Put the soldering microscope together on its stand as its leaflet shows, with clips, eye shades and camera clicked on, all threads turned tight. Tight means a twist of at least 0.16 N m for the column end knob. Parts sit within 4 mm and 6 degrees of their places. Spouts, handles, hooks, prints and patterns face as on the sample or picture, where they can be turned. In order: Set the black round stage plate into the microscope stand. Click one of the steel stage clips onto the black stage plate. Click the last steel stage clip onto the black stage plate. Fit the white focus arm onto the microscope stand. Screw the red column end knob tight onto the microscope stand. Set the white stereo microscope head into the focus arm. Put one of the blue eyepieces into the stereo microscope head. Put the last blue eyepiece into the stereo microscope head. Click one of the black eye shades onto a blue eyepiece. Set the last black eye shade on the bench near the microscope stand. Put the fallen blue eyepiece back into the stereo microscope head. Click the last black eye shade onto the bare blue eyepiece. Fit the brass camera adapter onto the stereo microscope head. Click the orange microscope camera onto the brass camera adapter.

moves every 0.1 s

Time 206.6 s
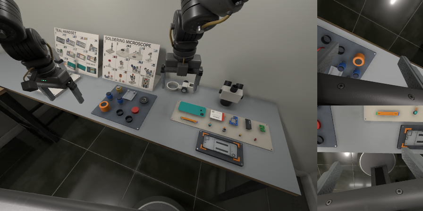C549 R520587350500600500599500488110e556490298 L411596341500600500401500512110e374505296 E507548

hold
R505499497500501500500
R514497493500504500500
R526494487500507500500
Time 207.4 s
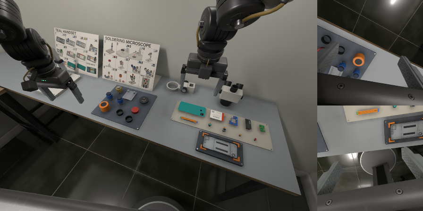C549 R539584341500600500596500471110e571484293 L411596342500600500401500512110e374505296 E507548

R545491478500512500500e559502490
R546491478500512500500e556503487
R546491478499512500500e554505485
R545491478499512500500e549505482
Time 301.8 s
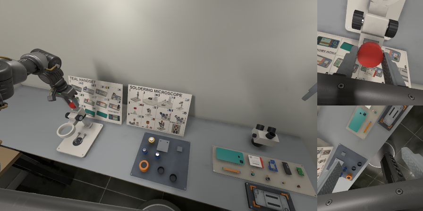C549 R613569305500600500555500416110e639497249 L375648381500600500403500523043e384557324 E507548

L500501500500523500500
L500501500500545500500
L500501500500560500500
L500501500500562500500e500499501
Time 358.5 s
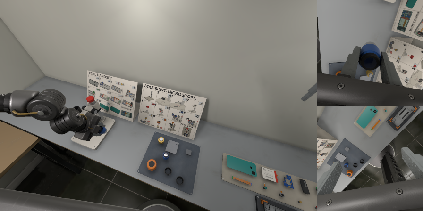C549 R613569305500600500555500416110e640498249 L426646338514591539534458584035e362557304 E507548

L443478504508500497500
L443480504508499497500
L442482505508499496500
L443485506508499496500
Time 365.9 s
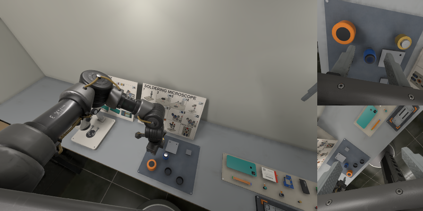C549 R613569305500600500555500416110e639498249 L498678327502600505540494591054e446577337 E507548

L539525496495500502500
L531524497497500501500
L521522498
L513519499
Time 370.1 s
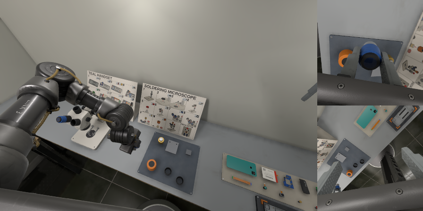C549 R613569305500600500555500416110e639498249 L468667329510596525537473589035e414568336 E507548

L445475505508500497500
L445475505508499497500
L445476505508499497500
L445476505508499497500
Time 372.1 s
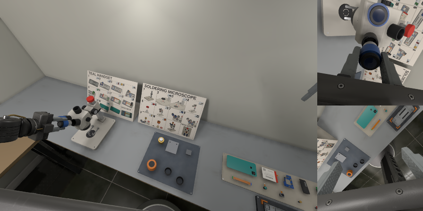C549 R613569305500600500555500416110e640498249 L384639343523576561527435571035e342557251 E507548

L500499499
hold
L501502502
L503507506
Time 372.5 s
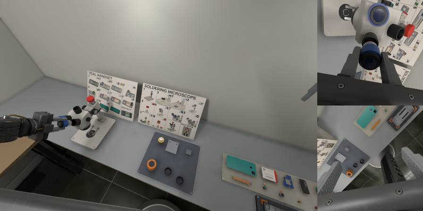C549 R613569305500600500555500416110e640498250 L384639343523576561527435571035e342557252 E507548

L504510508
L504510508
L503509507
L502507506
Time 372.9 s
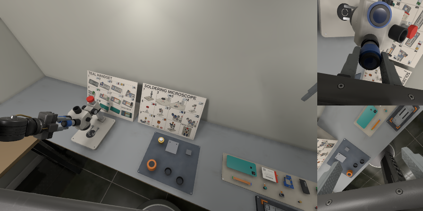C549 R613569305500600500555500416110e640498249 L386643346523576561527435571035e343558256 E507548

L502505504
hold
hold
hold
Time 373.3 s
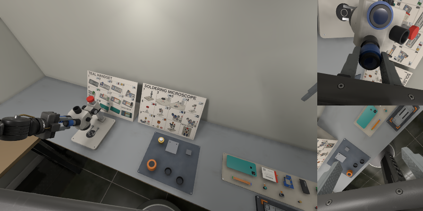C549 R613569305500600500555500416110e640498249 L386644348523576561527435571035e343558259 E507548

L501504503
L503508506
L503509508
L502507506
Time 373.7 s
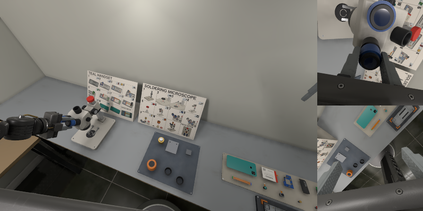C549 R613569305500600500555500416110e640498249 L387647349523576561527434571035e344559262 E507548

L502504503
L501501501
hold
hold
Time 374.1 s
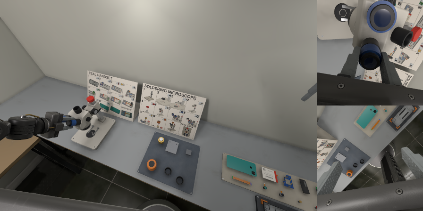C549 R613569305500600500555500416110e640498250 L387648350523576561527434571035e344559264 E507548

hold
L500501500500500500510
hold
hold
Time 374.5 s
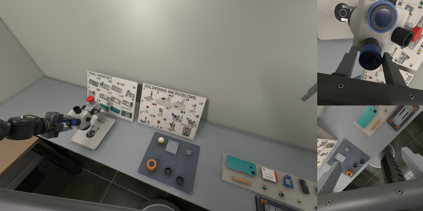C549 R613569305500600500555500416110e640498249 L387648350523576561527434571045e344559263 E507548

hold
L500499500
hold
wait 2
L498492494
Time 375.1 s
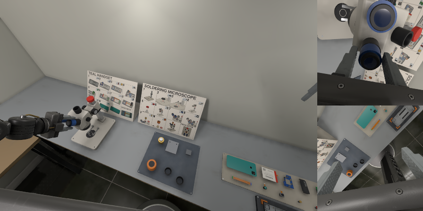C549 R613569305500600500555500416110e640498249 L387648350523576561527435571045e344559263 E507548

L496484487
L496477481499500500500
L501478479498501501512
L518486483496501502500
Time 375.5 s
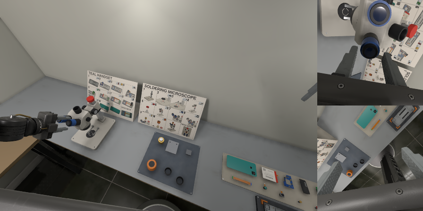C549 R613569305500600500555500416110e640498249 L386642345523576561527435571045e343557254 E507548

L536497488495501502500
L552507494493500503500
L558513496492500503500
L561517496491501504500e517503571
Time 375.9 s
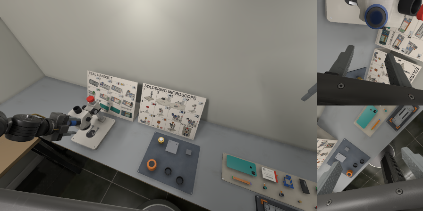C549 R613569305500600500555500416110e640498250 L400641341521581555529441575057e344558266 E507548

L560519494492501503500e527501576
L559519494492501504500e536502582
L558520492492500503500e544505580
L559521492492501503500
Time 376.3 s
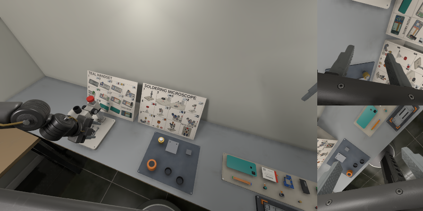C549 R613569305500600500555500416110e640497249 L425649338517588545533452581057e357559296 E507548

L558522491492501503500
L558523489491501504500
L558523487491500504500
L557524485491500504500e585511554
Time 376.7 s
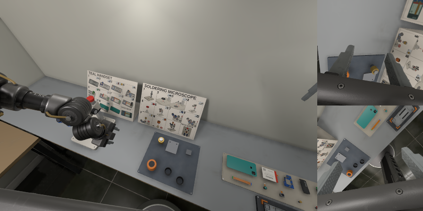C549 R613569305500600500555499416110e640497249 L447658334513593535536463586057e383563322 E507548

L556524484492500503500e581512542
L555524483492500503500e581514531
L554525481492501503500e576517522
L554526479492501503500
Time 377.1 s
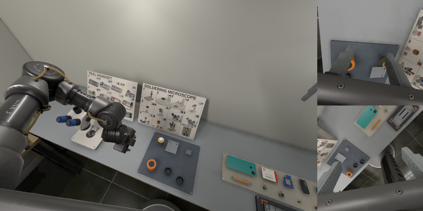C549 R613569305500600500555500416110e639498249 L468667328509596525537474589057e413569336 E507548

L553526478492501503500
L553527476491501503500
L552527476491501503500
L550528475492501503500
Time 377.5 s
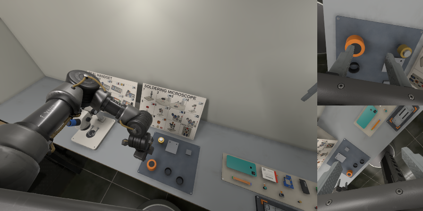C549 R613569305500600500555500416110e639498249 L488677320505599514539485591057e437578337 E507548

L549530475492500503500e556525488
L546530475493500503500
L543530477493500503500
L536529479494501502500
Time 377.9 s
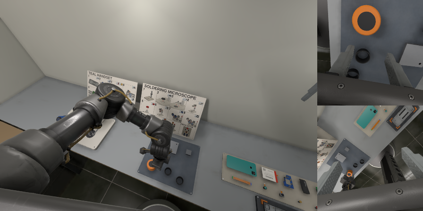C549 R613569305500600500555500416110e639498249 L505689311501600504540496592057e458588331 E507548

L529527484495501501500
L518523489
L511519494
L505512497
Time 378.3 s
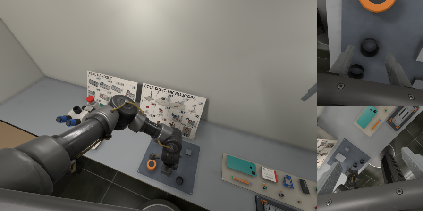C549 R613569305500600500555500416110e639498249 L513697306500600499541501591057e466596325 E507548

hold
L500501500
hold
hold
L498507500
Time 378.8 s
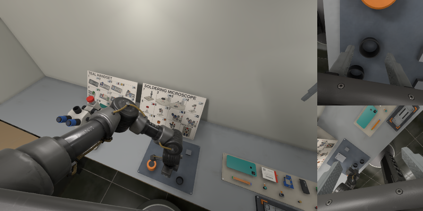C549 R613569305500600500555500416110e639498249 L515700306500600499541501591057e467597324 E507548

L498515500501499500500
L498519500
L499516500
L499510500
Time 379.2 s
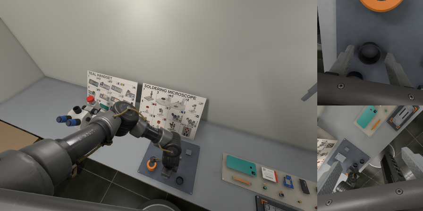C549 R613569305500600500555500416110e640498249 L514705306500600500540500592057e467600322 E507548

hold
hold
L500500500500500500460
L500500500500500500460
L500500500500500500460
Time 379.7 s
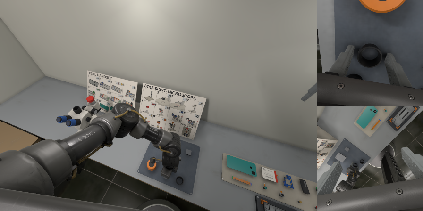C549 R613569305500600500555500416110e639498249 L514707306500600500540500592053e467601322 E507548

L500500499500500500460
L500500500500500500460
hold
hold
hold
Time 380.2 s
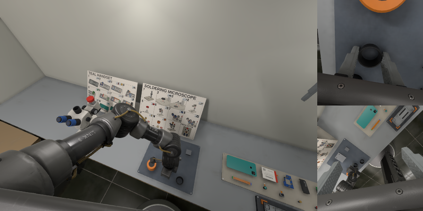C549 R613569305500600500555500416110e639498249 L514707306500600500540500592040e467601322 E507548

L499488500
L497476501502500499500
L489461505504500498500
L479455509505500498500
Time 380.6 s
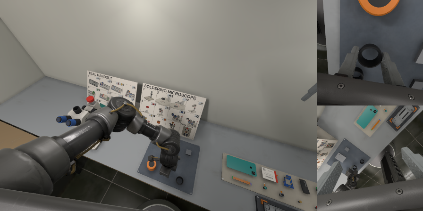C549 R613569305500600500555500416110e639498249 L513699306501600503540497592040e464597325 E507548

L468451515506500498500
L461454517507499498500
L455458519507499498500
L453462519507499498500
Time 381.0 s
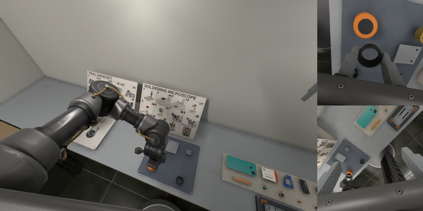C549 R613569305500600500555500416110e640498249 L497680313505599512539487591040e451585333 E507548

L450464520506500498500e450467514
L449466520506500498500e447468510
L448468519507499497500e444470505
L448470518507499497500
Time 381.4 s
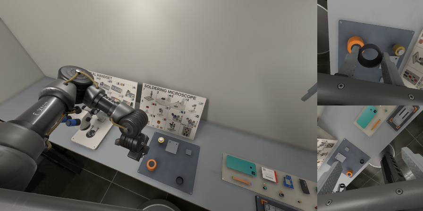C549 R613569305500600500555500416110e639498249 L478667320508597521538477590040e431573338 E507548

L447471518507499497500
L446472517507499498500
L445472517507499498500
L444473516507500498500
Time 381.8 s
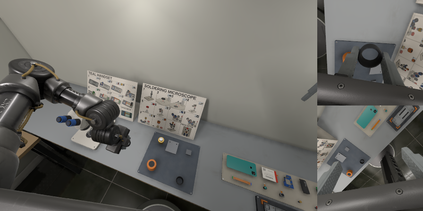C549 R613569305500600500555500416110e639498249 L458656327511595530536468588040e404564333 E507548

L444474514507500497500
L443475513507499497500e415485447
L443476512507499497500
L442476512507499497500
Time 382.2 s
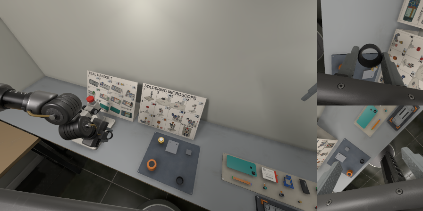C549 R613569305500600500555500416110e640498249 L437647332514591538534459585040e373559315 E507548

L442478510507500497500
L442478510507500497500
L441479509507500498500
L440480508508499498500
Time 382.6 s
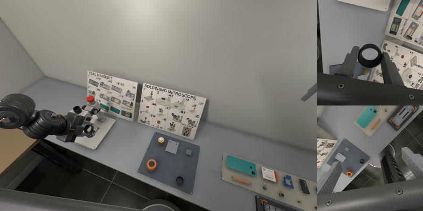C549 R613569305500600500555500416110e640498249 L415638336517587546532451581040e350557283 E507548

L440482507508499497500
L439484506507499497500
L439485507507500497500
L439488507507500498500e495502445
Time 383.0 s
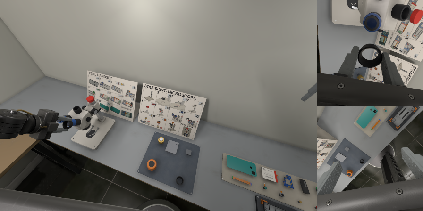C549 R613569305500600500555500416110e640498249 L392632338520581554529442576040e343556255 E507548

L441492509507500498500e498504458
L444497511507499497500e500505471
L453506515505499498500e500501489
L466513517503499499500e500500505
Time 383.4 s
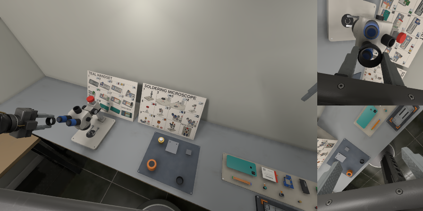C549 R613569305500600500555500416110e640498250 L373632342522577560527436572040e342558243 E507548

L482516518502500500500e500500517
L493516515e501502518
L500510509
L501504504
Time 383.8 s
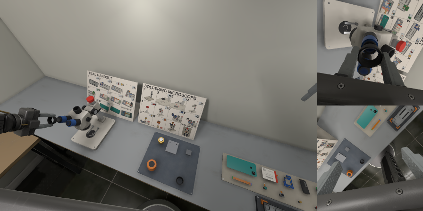C549 R613569305500600500555500416110e640498249 L368637347523576561527435571040e342558248 E507548

hold
hold
hold
L501504503
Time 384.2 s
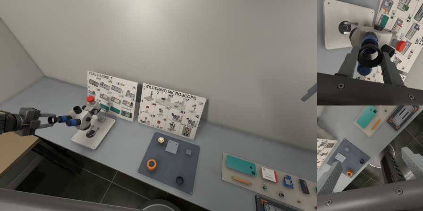C549 R613569305500600500555500416110e640498249 L369638348522575562527434570040e342558249 E507548

L503509506
L503511508
L503509507
L502507505
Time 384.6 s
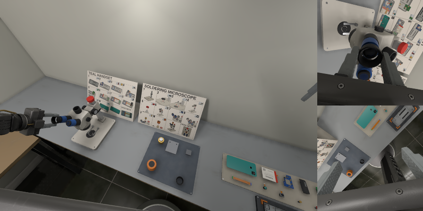C549 R613569305500600500555500416110e640498249 L370641350523576561527435571040e342558253 E507548

L502505504
L501503503
hold
hold
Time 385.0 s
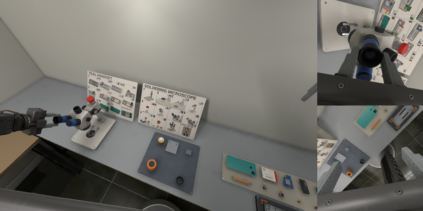C549 R613569305500600500555500416110e640498249 L370642351522576562527434571040e343558255 E507548

hold
hold
L501501500
L501502501500500500510
L501502501499500500509
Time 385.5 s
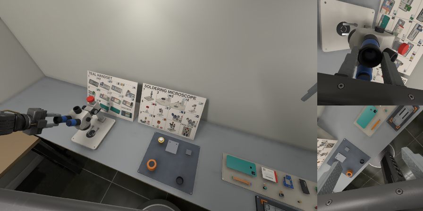C549 R613569305500600500555500416110e640498249 L370643352522575562527434570040e343558256 E507548

L500501501
L500500501500500500500
hold
L499496496
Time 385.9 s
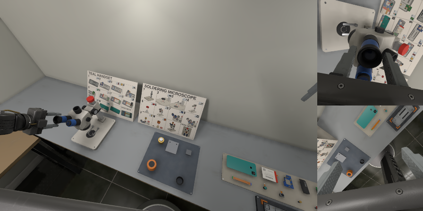C549 R613569305500600500555500416110e640498249 L370643351522576561527435571049e343558256 E507548

L498492492
L497489491
L498489492
L499493495
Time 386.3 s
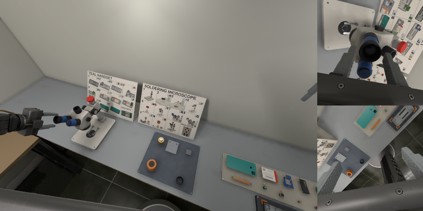C549 R613569305500600500555500416110e640498250 L369639349522576561527435571049e342558252 E507548

L500497498499500500500
hold
L500501501500500500480
hold
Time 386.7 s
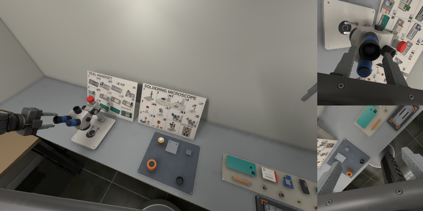C549 R613569305500600500555500416110e640498249 L369639348522576561527435571041e342558251 E507548

hold
L500499499
L500500500
L501503503
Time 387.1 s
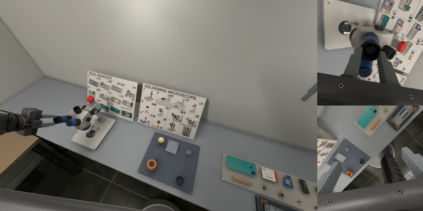C549 R613569305500600500555500416110e640498249 L369639348522576561527435571029e342558251 E507548

L502507506
L503509507
L503509507
L504511508
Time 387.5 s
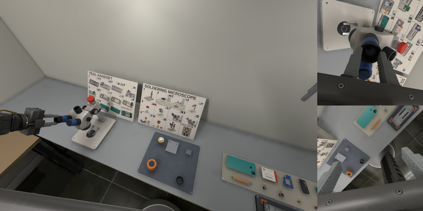C548 R613569305500600500555500416110e639498251 L370641351522575562527434570029e342558255 E507548

L504513509
L504514509
hold
L504513509
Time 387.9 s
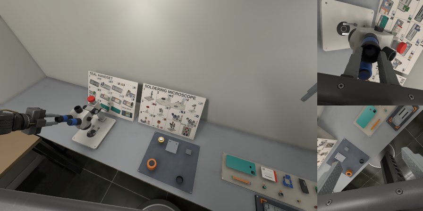C548 R613569305500600500555500416110e639498252 L369641352522575562527434570029e342558257 E507548

R499501506 L504513510498501500500
hold
hold
L503509506
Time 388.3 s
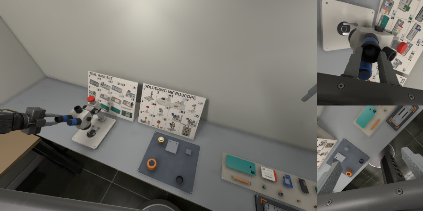C548 R613569305500600500555500416110e640498252 L369641352522575562527434570029e342558257 E507548

R499501509 L501504501
L500499498
L499495495
L499494494
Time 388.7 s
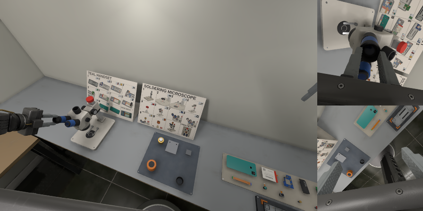C549 R613569305500600499555499416110e640498249 L369639348523576561527435571029e342558251 E507548

R500500498 L498497494
L499498497
R499500501 L499500499500499500500
hold
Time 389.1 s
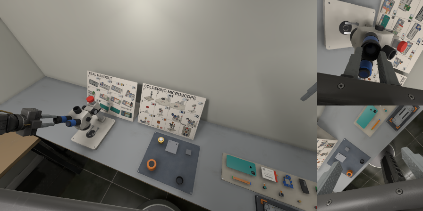C549 R612569305500600500555500416110e639498250 L369639348522576561527435571029e342558251 E507548

L500501501
R501500499 L501500501
hold
L501499501500501500500
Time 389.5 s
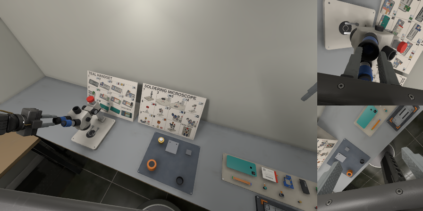C549 R613569305500600500555500416110e640498249 L369639348522576561527435571029e342558251 E507548

hold
R500501500 L500500501
L500496496
L500489490499500500529
